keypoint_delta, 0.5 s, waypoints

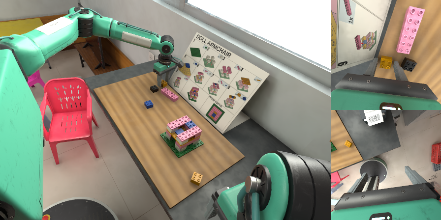R 137 374 72, 0 100 0, 39 0 -92, 110. L 37 611 859, 0 100 1, -72 1 -69, 47. Base. Camera 642, 5 69 72, 100 -8 0

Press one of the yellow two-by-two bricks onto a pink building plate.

R500500500500500500500500500 L501500500518500517481500482 B500500500
